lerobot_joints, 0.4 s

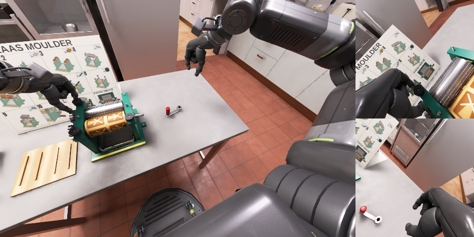R joints 139 64 -111 112 89 -68 39, 504 -274 1011, -1 0 -100, 99 16 -1, 21, tips 15 22 124, 15 72 125, 6 44 74, -10 40 66, -21 39 59. L joints 130 49 -112 111 83 -57 48, 526 162 958, 0 -1 -100, -94 33 0, 19, tips 14 -24 124, 15 -73 126, 7 -43 74, -10 -40 66, -21 -39 59. Torso joints 190. Base. Camera 142 -31 1264, 53 -29 -80, -40 -91 6
{"right_j1.pos": 138.7, "right_j2.pos": 63.8, "right_j3.pos": -111.5, "right_j4.pos": 111.6, "right_j5.pos": 88.7, "right_j6.pos": -68.3, "right_j7.pos": 39.5, "right_grip.pos": 21, "right_thumb_x.pos": 14.7, "right_thumb_y.pos": 22.0, "right_thumb_z.pos": 124.2, "right_index_x.pos": 15.2, "right_index_y.pos": 71.5, "right_index_z.pos": 125.3, "right_middle_x.pos": 6.2, "right_middle_y.pos": 43.5, "right_middle_z.pos": 74.0, "right_ring_x.pos": -10.2, "right_ring_y.pos": 40.0, "right_ring_z.pos": 65.7, "right_little_x.pos": -21.2, "right_little_y.pos": 39.4, "right_little_z.pos": 59.2, "left_j1.pos": 129.7, "left_j2.pos": 48.6, "left_j3.pos": -112.0, "left_j4.pos": 111.5, "left_j5.pos": 82.7, "left_j6.pos": -57.0, "left_j7.pos": 47.8, "left_grip.pos": 20, "left_thumb_x.pos": 14.1, "left_thumb_y.pos": -23.5, "left_thumb_z.pos": 124.1, "left_index_x.pos": 14.6, "left_index_y.pos": -72.7, "left_index_z.pos": 125.8, "left_middle_x.pos": 6.7, "left_middle_y.pos": -43.2, "left_middle_z.pos": 74.2, "left_ring_x.pos": -9.7, "left_ring_y.pos": -39.9, "left_ring_z.pos": 65.9, "left_little_x.pos": -21.0, "left_little_y.pos": -38.7, "left_little_z.pos": 59.4, "t1.pos": 190.3, "forward.pos": 0.0, "left.pos": 0.0, "turn_left.pos": 0.0}

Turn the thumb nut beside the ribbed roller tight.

{"right_j1.pos": 138.8, "right_j2.pos": 63.8, "right_j3.pos": -111.4, "right_j4.pos": 111.7, "right_j5.pos": 88.6, "right_j6.pos": -68.4, "right_j7.pos": 39.6, "right_grip.pos": 21, "right_thumb_x.pos": 14.7, "right_thumb_y.pos": 21.5, "right_thumb_z.pos": 124.8, "right_index_x.pos": 15.1, "right_index_y.pos": 71.2, "right_index_z.pos": 125.3, "right_middle_x.pos": 6.1, "right_middle_y.pos": 43.6, "right_middle_z.pos": 74.2, "right_ring_x.pos": -10.4, "right_ring_y.pos": 40.1, "right_ring_z.pos": 65.9, "right_little_x.pos": -20.8, "right_little_y.pos": 39.3, "right_little_z.pos": 59.1, "left_j1.pos": 129.3, "left_j2.pos": 42.4, "left_j3.pos": -112.5, "left_j4.pos": 107.8, "left_j5.pos": 78.5, "left_j6.pos": -61.5, "left_j7.pos": 61.9, "left_grip.pos": 19, "left_thumb_x.pos": 14.7, "left_thumb_y.pos": -23.6, "left_thumb_z.pos": 124.7, "left_index_x.pos": 15.2, "left_index_y.pos": -69.4, "left_index_z.pos": 125.0, "left_middle_x.pos": 6.6, "left_middle_y.pos": -43.2, "left_middle_z.pos": 74.2, "left_ring_x.pos": -9.8, "left_ring_y.pos": -39.8, "left_ring_z.pos": 65.9, "left_little_x.pos": -20.7, "left_little_y.pos": -38.7, "left_little_z.pos": 59.4, "t1.pos": 190.1, "forward.pos": 0.0, "left.pos": 0.0, "turn_left.pos": 0.0}
